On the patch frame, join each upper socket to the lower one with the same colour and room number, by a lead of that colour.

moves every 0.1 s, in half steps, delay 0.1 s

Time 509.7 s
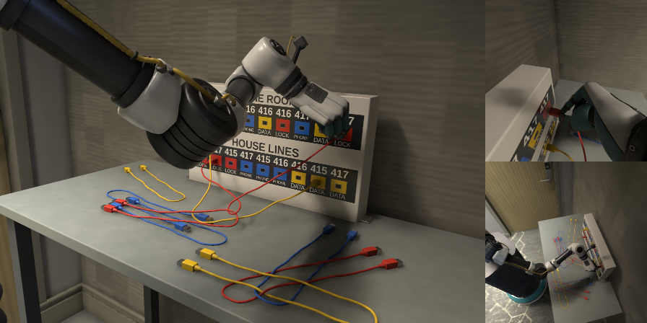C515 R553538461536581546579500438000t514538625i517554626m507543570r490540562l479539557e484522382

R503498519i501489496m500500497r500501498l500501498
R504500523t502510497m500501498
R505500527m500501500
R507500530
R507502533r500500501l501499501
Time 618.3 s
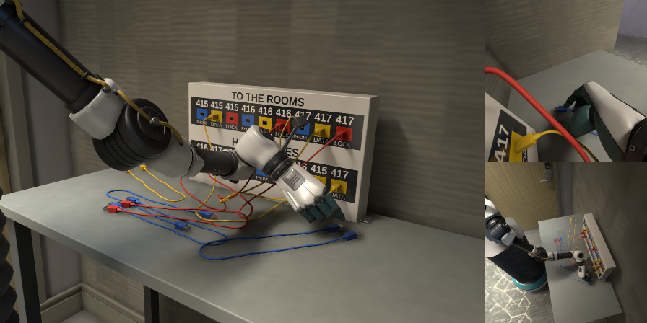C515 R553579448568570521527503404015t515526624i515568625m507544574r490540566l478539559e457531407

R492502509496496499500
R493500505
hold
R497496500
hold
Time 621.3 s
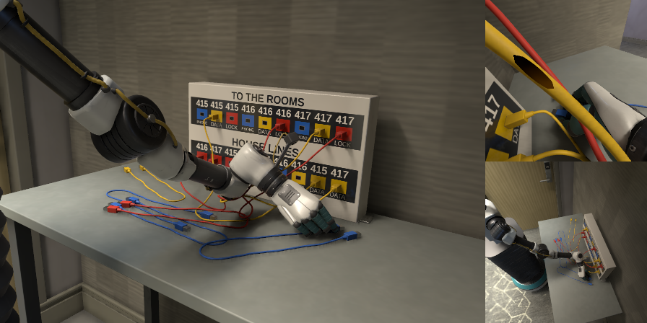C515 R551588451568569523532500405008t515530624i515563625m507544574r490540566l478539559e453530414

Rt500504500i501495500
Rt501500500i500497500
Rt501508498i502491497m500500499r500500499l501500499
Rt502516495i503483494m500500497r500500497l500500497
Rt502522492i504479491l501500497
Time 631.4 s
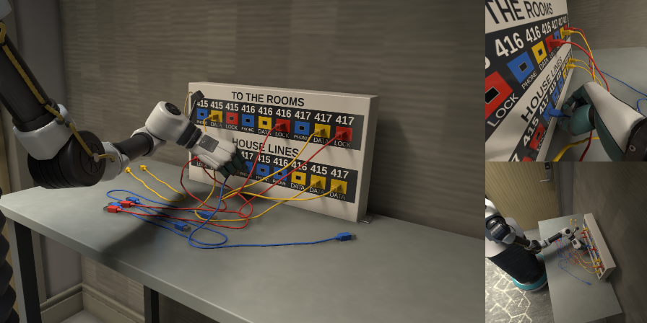C515 R499570498543571556579500439006t515532625i516562626m507544574r490540565l479539559e427544413

Rt500506500i501493500m500500501
Rt500506500i501493500
Rt500506500i501493499
Rt501505498i501492497
R500498500t502515495i503482494m500500497r500501498l500500498
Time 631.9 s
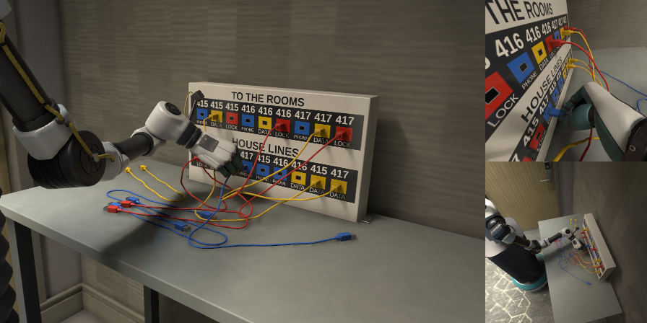C515 R499570497543571556579500439000t514537626i516555627m507544574r490540566l479539559e427544413

R502498504t503523491i505475490r500500497l501500497
R501498508t503524491m500500497
R501496511t503522492i504479491m500500497r500500497l501501497
R502498517501498498500t503516495i503485495m500500497r500500497
R504500521t503511497i502491497m500500497l500500498
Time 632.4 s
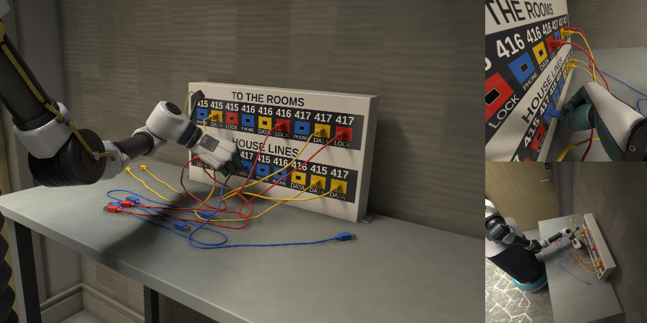C515 R500569498543571555579500438000t513537625i517551625m507544570r490540562l479540556e428544414

R503500525m500500498r500501498l500501499
R503500528
R503500531
R505502532i501489496m500500501r500500501l500500501
Rl500499501
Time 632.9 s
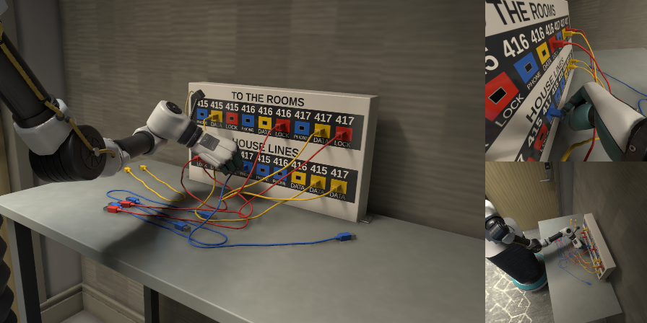C515 R500569499544571555578499438000t513539625i517553626m507544568r490541560l479541554e427542417

hold
hold
R505504519
R506504512
R503504505
R502502501
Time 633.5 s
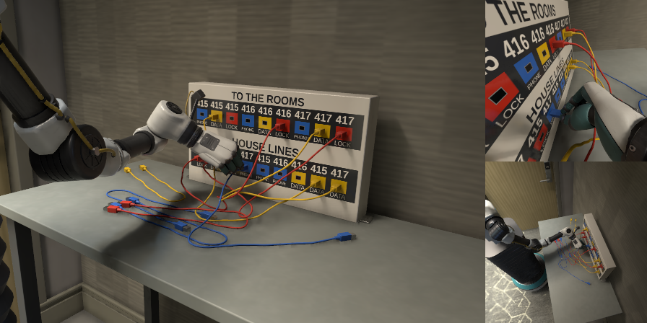C515 R500569499544571555579499438000t513539625i516552626m507544569r490541561l478540555e428542417

R497502500
R496502499
hold
hold
Rt502512497i502490497
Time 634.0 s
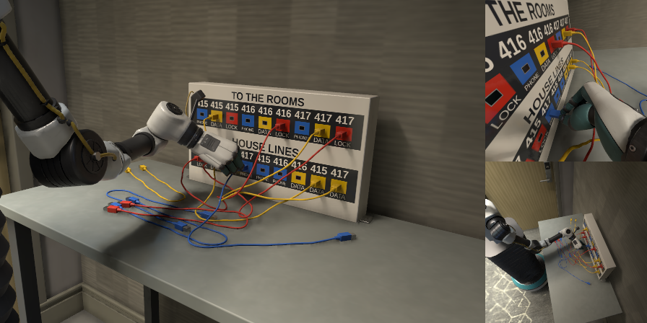C515 R500569498543570556579500439000t514537625i517550625m507544569r490541561l478540555e428544414

hold
hold
R496498502t501510497i501492497m500500501r500500501l501500501
R496492502t501501498i499502499m500500503r500500502l501500502
R496484499t500491499i497515501m500500505r500500503l501499503
R493478496t500487499i497518500
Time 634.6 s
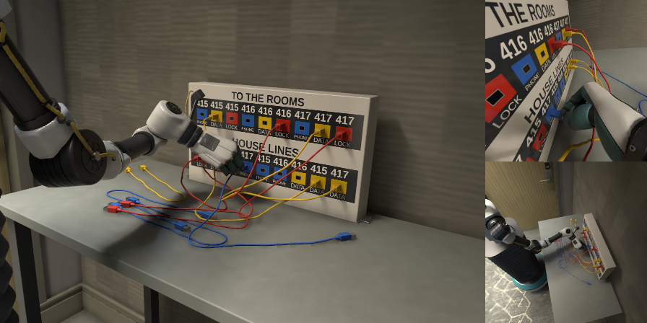C515 R500569498543571556579500439000t515539624i517552625m507544571r490541563l479540557e428544414

R494478495t500487500i498515500r500500502l500500502
R495482496t500493500i500506499r500500502
Rl500500501
R497494497
hold
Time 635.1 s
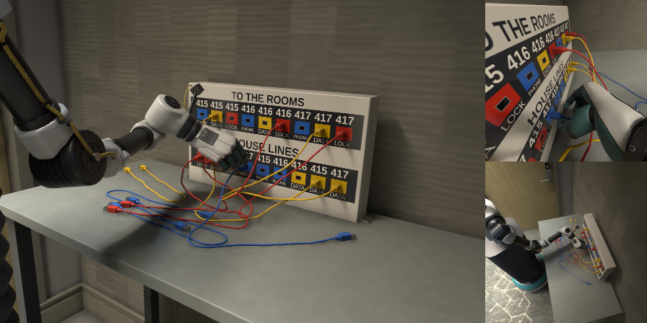C515 R499565498543571556579500439016t515525624i515568625m507544574r490541566l479539559e428544413

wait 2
R482494475
R465490451
R447486429
R444482420
R461482409497504500500
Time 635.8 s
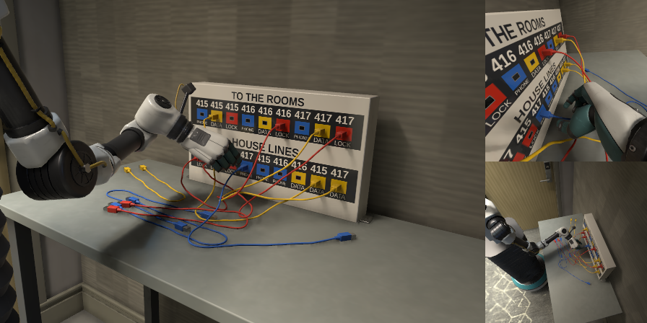C515 R493564490543571556579500439016t515525624i515568625m507544574r490541566l479539559e425548405

R488480400492510501500
R524484401489518501500
R550488404484522500500
R566490409483524499500
R569492412483524499500
